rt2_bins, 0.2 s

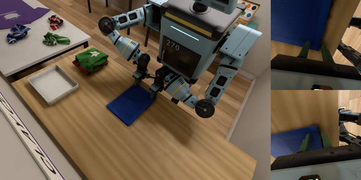R 266 -150 30, 14 0 -99, -99 0 -14, 34. L 265 4 31, 12 0 -99, -99 0 -12, 38. Base. Camera 857 271 844, -51 -37 -78, -68 73 10

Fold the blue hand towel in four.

0 128 128 128 128 128 128 175 128 128 128 128 128 128 168 128 128 128
